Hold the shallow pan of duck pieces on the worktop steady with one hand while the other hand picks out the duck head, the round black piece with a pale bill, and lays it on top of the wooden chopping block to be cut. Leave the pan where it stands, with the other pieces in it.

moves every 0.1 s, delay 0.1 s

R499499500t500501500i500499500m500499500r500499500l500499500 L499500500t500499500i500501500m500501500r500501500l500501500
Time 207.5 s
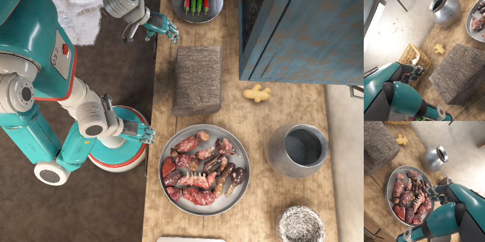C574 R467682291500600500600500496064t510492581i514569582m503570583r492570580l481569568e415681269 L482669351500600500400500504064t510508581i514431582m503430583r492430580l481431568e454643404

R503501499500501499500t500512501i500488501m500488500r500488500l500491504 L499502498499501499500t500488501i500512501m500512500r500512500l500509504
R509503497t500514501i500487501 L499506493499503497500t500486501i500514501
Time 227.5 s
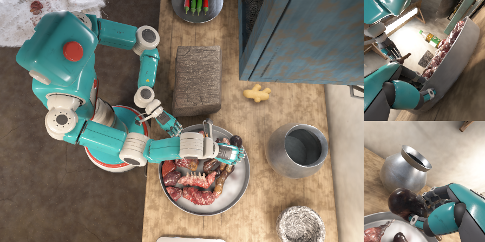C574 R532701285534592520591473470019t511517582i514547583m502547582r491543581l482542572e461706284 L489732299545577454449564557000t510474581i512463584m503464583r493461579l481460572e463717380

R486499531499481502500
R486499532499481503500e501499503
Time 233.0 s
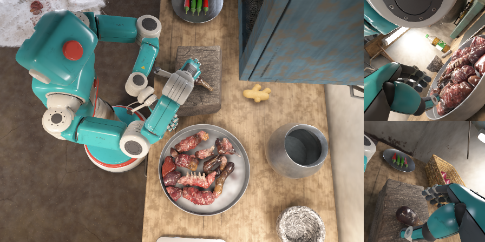C574 R497689338482595526560490579055t510499582i514563583m503563583r492563581l482562571e464692289 L486715303545577454449564557018t510483582i514455582m503455582r491455581l482454572e466707382

hold
hold
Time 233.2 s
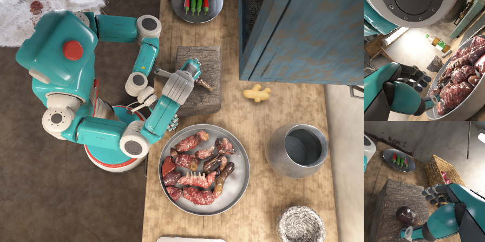C574 R497689338482595526560490579055t510499582i514563583m503563583r492563581l482562571e464692289 L486715303545577454449564557018t510483582i514455582m503455582r491455581l482454572e466707382

hold
hold
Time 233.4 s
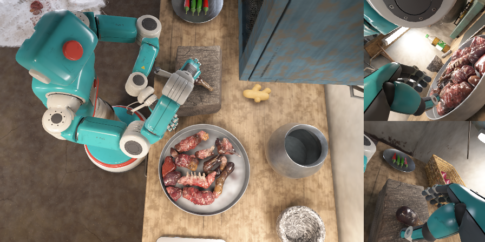C574 R497689338482595526560490579055t510499582i514563583m503563583r492563581l482562571e464692289 L486715303545577454449564557018t510483582i514455582m503455582r491455581l482454572e466707382

done
